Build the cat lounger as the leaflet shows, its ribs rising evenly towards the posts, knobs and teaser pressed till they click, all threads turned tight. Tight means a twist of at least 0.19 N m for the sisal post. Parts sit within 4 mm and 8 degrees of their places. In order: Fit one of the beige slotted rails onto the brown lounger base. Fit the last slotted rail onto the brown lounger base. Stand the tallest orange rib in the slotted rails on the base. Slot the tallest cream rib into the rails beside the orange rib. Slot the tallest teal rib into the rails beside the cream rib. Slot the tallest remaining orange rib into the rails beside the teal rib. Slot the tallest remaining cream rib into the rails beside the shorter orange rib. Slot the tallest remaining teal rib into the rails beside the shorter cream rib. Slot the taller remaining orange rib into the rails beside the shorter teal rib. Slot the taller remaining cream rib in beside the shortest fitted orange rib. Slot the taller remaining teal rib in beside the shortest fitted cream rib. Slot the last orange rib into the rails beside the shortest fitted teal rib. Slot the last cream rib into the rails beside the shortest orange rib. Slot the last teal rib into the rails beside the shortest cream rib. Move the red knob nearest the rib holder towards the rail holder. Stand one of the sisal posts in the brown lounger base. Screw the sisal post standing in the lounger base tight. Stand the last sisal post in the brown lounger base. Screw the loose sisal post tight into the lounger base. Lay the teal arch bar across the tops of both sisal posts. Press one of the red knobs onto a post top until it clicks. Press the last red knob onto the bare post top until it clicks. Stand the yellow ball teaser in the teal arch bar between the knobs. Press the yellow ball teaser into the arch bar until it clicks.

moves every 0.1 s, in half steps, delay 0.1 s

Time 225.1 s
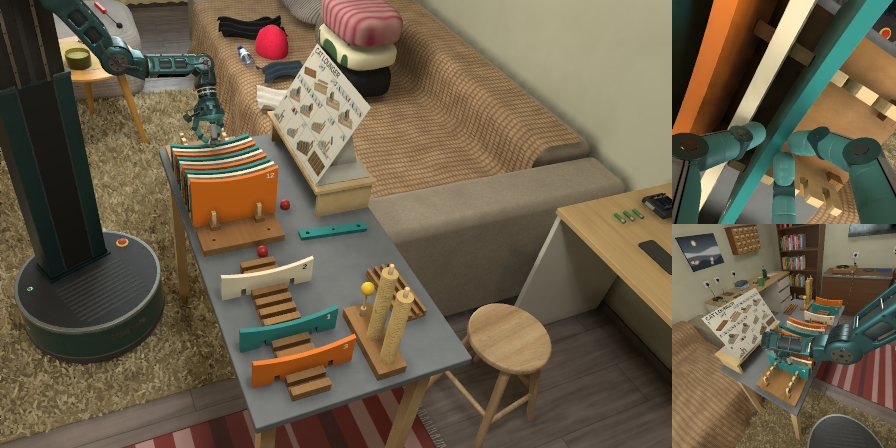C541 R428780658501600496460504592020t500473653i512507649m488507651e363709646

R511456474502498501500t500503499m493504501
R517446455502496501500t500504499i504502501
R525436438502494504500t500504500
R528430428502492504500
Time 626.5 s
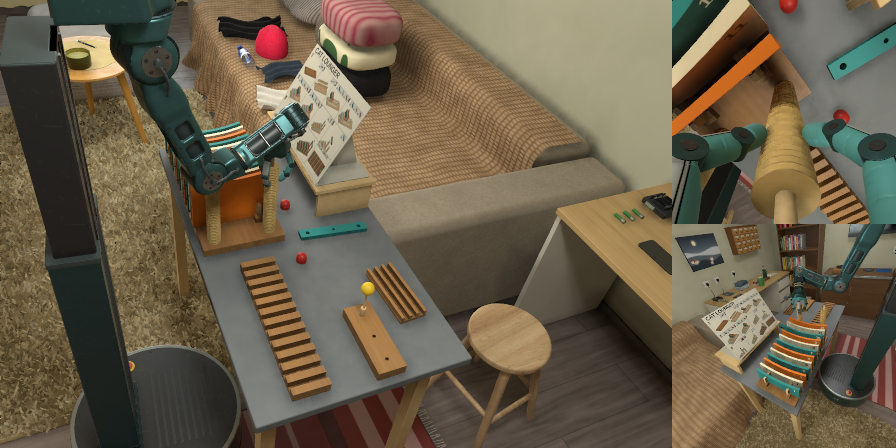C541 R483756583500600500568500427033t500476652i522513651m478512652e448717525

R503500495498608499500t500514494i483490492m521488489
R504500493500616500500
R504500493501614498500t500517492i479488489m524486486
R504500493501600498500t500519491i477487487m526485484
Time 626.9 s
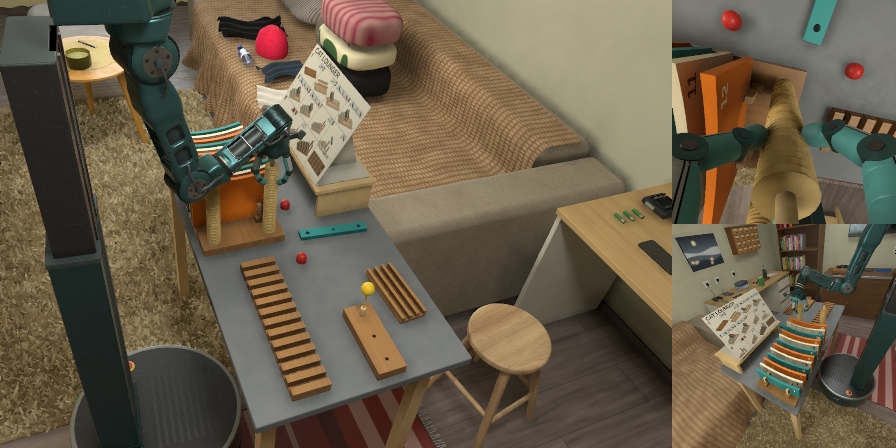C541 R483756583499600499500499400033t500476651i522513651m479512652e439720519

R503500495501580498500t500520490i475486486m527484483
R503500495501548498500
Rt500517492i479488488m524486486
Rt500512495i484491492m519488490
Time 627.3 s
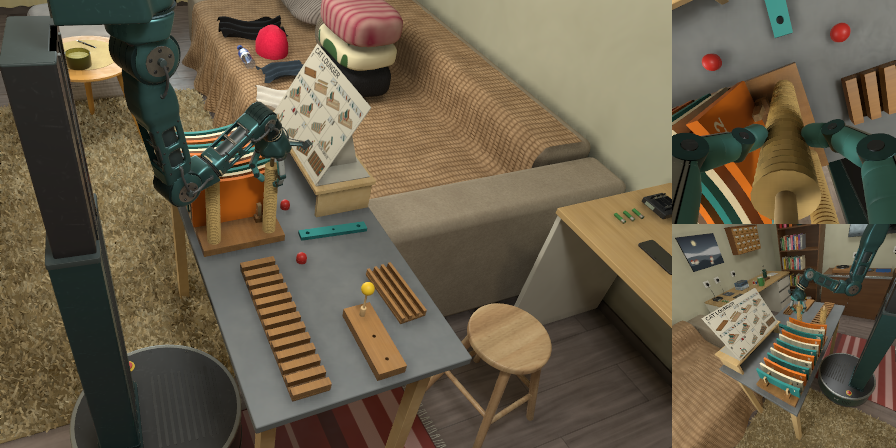C541 R483756583500600500453500412032t500476651i522513651m479512652e434721516

hold
Rt500510496i487493494m515491493
Rt500503499i495497498m505497498
R504500493499498502500t500499500i501500500m499500500
hold
R504502493500494500500t500499500i501501500m499501500
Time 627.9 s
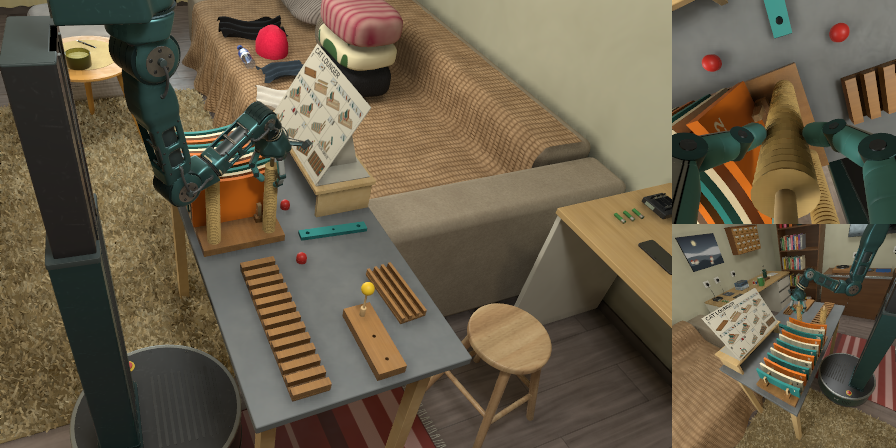C541 R483756583500600499454499411036t500474652i523513652m477513652e434721516

R503502495500472500500t500498500i502501500m499501500
R503502495499442502500t500497500i503502500m497502500
R504504493499414502500
R506504494501394503500t500502501i499499501m503498500
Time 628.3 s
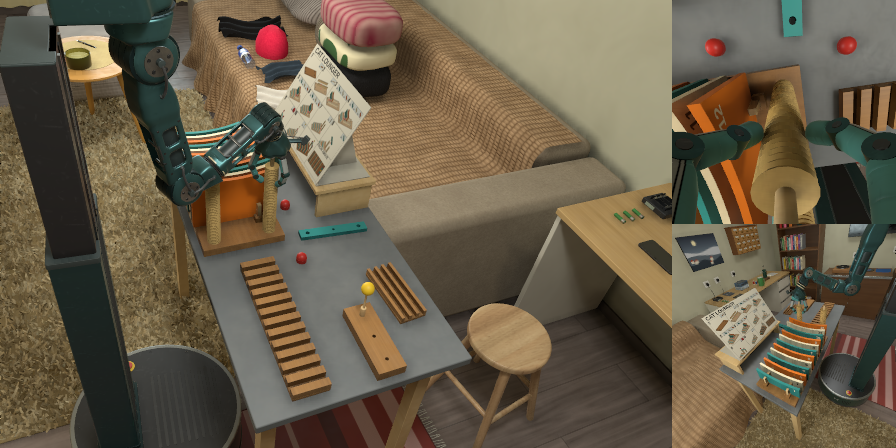C541 R483755583500600499480499402041t500471652i526515652m475514652e435721517

R505504496501386503500t500504501
R504500498499386502500t500504500i497498501
R502502497499398502500t500501500i496498500m501500500
R505500496501424503500t500505498i495497498m506497498
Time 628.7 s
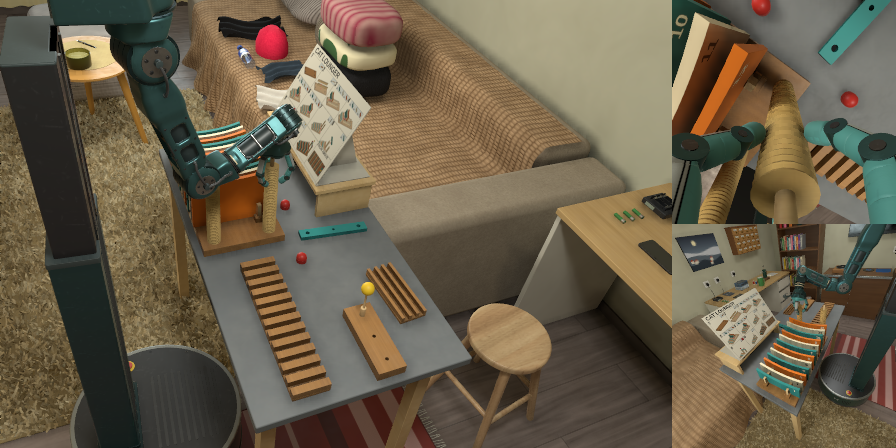C541 R483756583501600499556499417037t500474653i524514653m477513653e444718522

R505502496501482503500t500514495i485491493m517490492
R503502495500542500500t500519492i479488489m523487488
R503500495498588499500t500514494i485491493m517490491
R503500495500608500500t500512495i487493494m515491493
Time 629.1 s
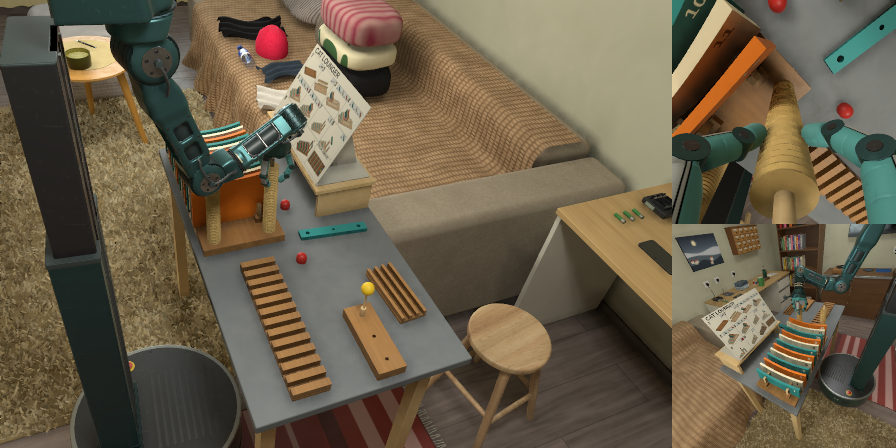C541 R483756583500600499557499418033t500475652i522513652m479512652e447718524

R503502495500616500500
R503502495501614498500t500513495i486492493m516491492
R503500495501602498500t500514494i485491493m517490491
R503500495501582498500t500515494i484491492m518490491
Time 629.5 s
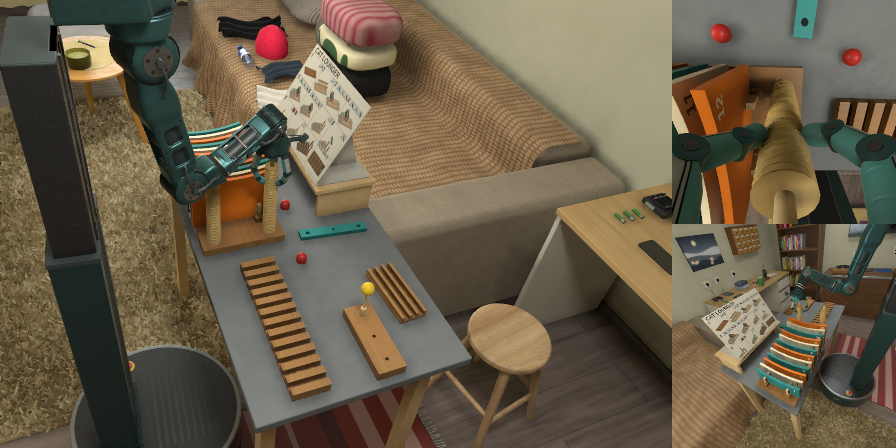C541 R483756583499600499481499402033t500475652i522513652m479512652e437720518

R503500495501548498500t500514494
Ri485491493m517490491
R503500495500504500500t500510497i490494496m512493495
hold
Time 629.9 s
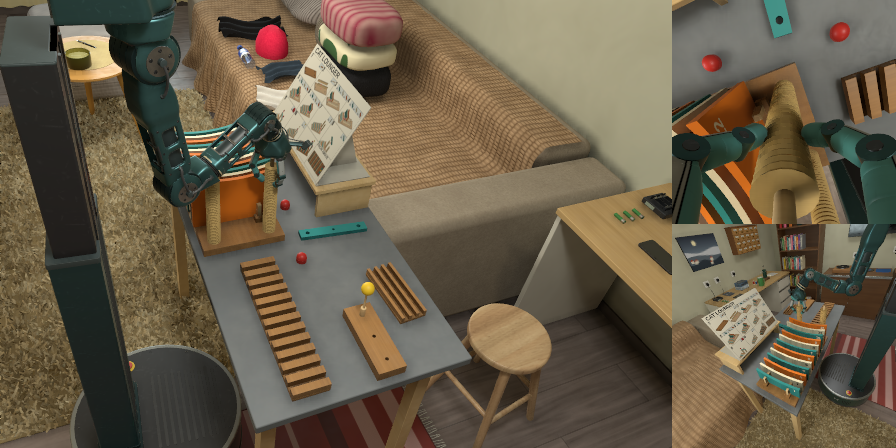C541 R483756583500600500454500411033t500475652i522513652m479512652e434721516

hold
R503502495500498500500t500507497i493496497m509495496
Rt500502499i497499499m503498499
R504502493499498502500t500499500i501500500m499500500
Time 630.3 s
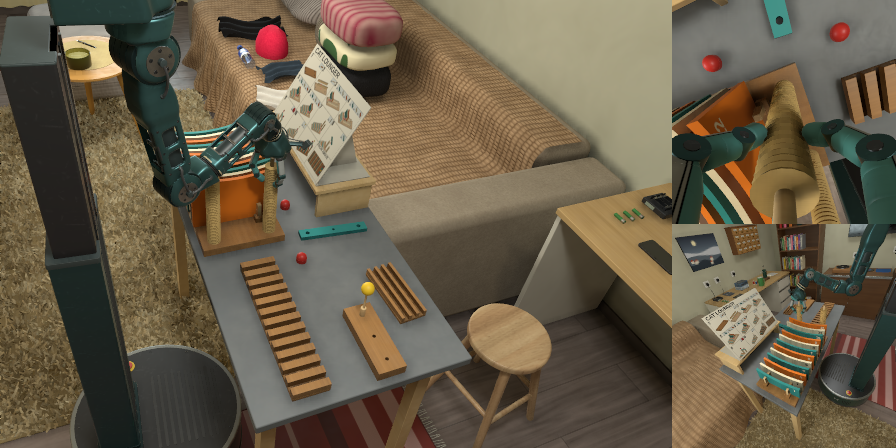C541 R483756583500600500454500411034t500475653i523513652m479512653e434721516

R503502495499494502500t500499500
R505502496499470502500t500498500i501501500m499501500
R503502495499442502500t500498500i502501500m498501500
R504502493499414502500t500494500i505503500m495503500
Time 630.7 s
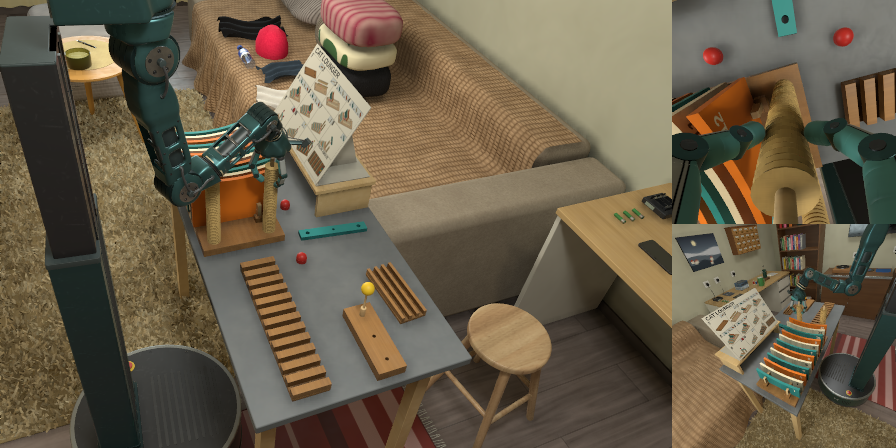C541 R483756583500600500467500406038t500473653i524514653m477513653e434721516

R506502494500394500500t500505500i497498500m503498500
R505502496500386500500
R505502496501386503500
R505502496501400503500t500504498i497498499m504498498
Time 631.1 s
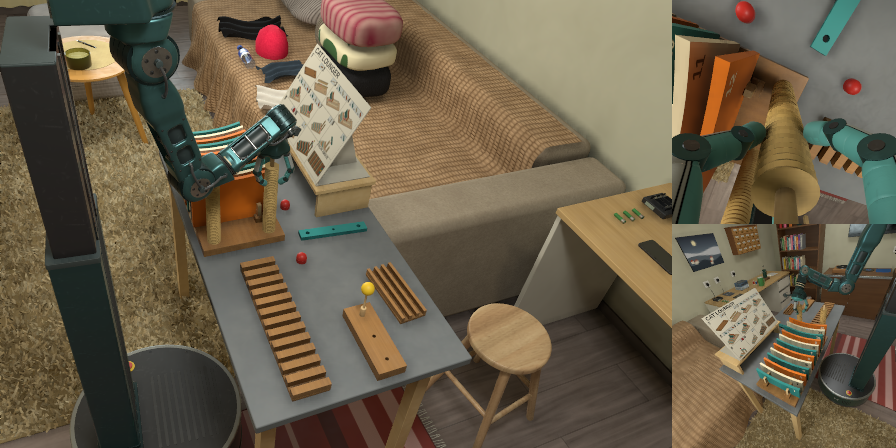C541 R483756583501600499539499408036t500474654i524514653m478513653e441719520

R505502496501424503500t500509496i491495496m510494495
R505502496499484502500t500511495i488493494m514492493
R505502496497542501500t500510496i489494495m513493494
R503500495498586499500t500511496i488493495m514492494
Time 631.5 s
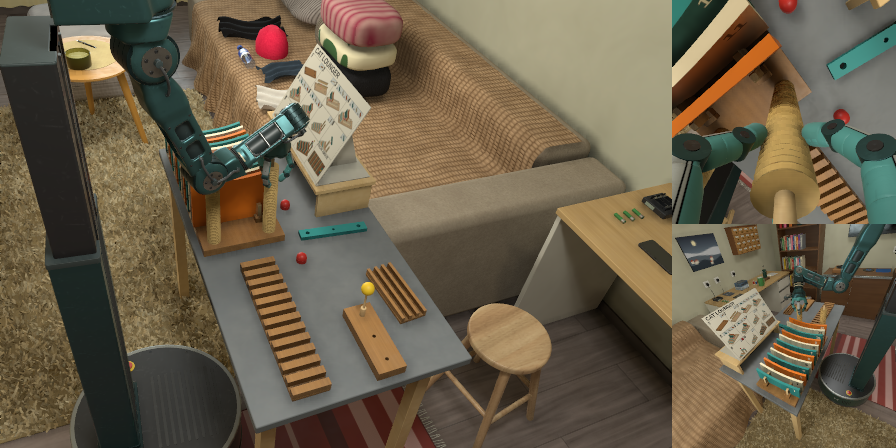C541 R483756583500600499568500427033t500476653i522513652m478513652e448717525

R503500495501608498500t500512495i487493494m515491493
R503502495501616498500i486492494
R503500495501616498500
R504500493501602498500
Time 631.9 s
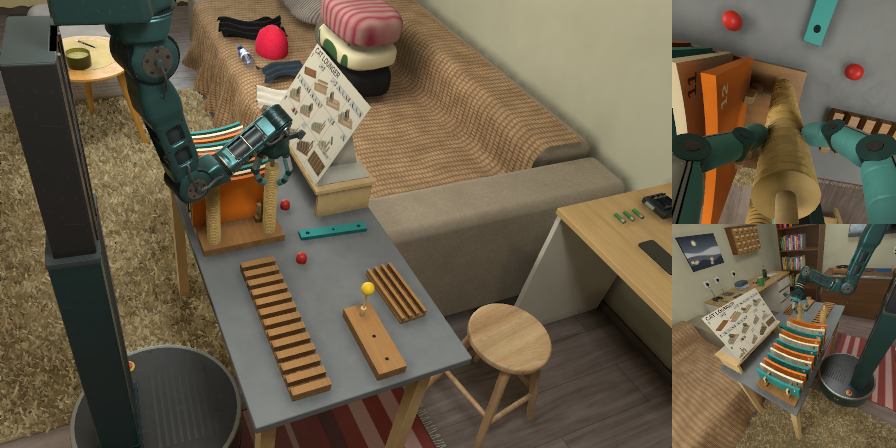C541 R483756583500600499500499400033t500476652i522513652m478512652e439720519

R503500495501582498500
R503500495501548498500
hold
R504500493500504500500
